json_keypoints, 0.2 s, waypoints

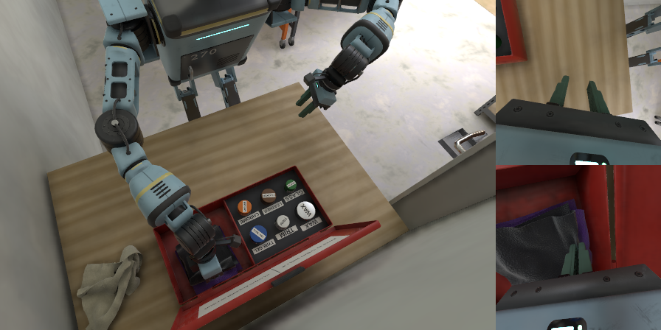R 743 -297 859, 35 1 -94, 94 0 35, 4. L 420 161 978, -15 -39 -91, -94 34 1, 36. Base. Camera 838 -279 1690, -38 24 -89, 44 90 5
{"right": {"points": [701.5, -297.8, 971.8, 731.9, -296.7, 855.1, 754.7, -296.7, 863.5]}, "left": {"points": [438.6, 208.3, 1086.8, 394.0, 170.5, 978.4, 446.4, 151.5, 977.8]}, "base": [0.0, 0.0, 0.000]}

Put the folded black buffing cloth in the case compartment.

{"right": {"points": [701.3, -297.5, 972.5, 734.0, -296.4, 856.7, 752.7, -296.4, 863.7]}, "left": {"points": [437.4, 208.6, 1087.0, 393.8, 170.5, 978.2, 446.1, 151.3, 978.3]}, "base": [0.0, -0.1, 0.000]}
